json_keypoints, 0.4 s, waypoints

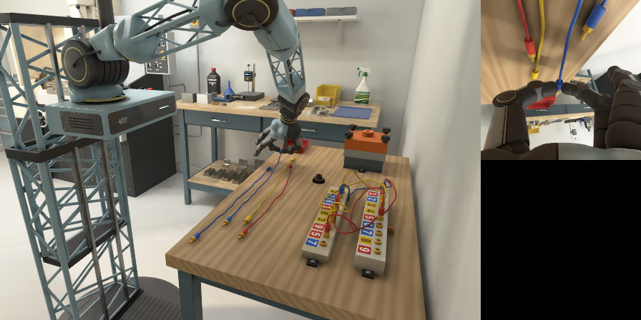R 502 461 931, -24 47 -85, -96 -23 15, 5, tips 0 -18 159, 30 93 176, 0 10 161, -30 94 176. Base. Camera 775 -762 1350, -32 88 -35, 94 34 0
{"arm": {"points": [530.8, 404.5, 1033.1, 514.1, 463.4, 929.2, 490.2, 457.7, 932.8], "thumb": [0.0, -17.8, 158.6], "index": [30.3, 93.4, 176.5], "middle": [0.0, 10.3, 161.0], "ring": [-30.3, 94.2, 176.4]}, "base": [0.0, 0.0, 0.000]}

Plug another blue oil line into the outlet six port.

{"arm": {"points": [525.9, 416.7, 1094.5, 508.4, 461.2, 984.0, 489.3, 455.8, 986.7], "thumb": [0.0, -8.7, 153.2], "index": [30.3, 93.6, 176.3], "middle": [0.0, -5.2, 151.5], "ring": [-30.3, 93.2, 176.5]}}
